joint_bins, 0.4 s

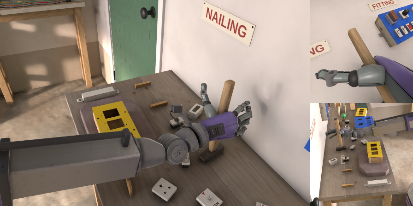R joints 5 79 229 150 -19 -85, 966 -4 149, 77 61 -17, 62 -68 39, 87, tips 97 -4 89, 21 98 121, 4 99 123, -12 99 119, -50 83 103. Torso joints 586. Base. Camera 502 -407 601, 37 69 -62, 89 -45 3

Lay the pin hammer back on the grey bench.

135 128 117 72 121 186 239 128 128 128 128 128 128 128 128 128 128 128 128 128 129 128 128 128 128 128
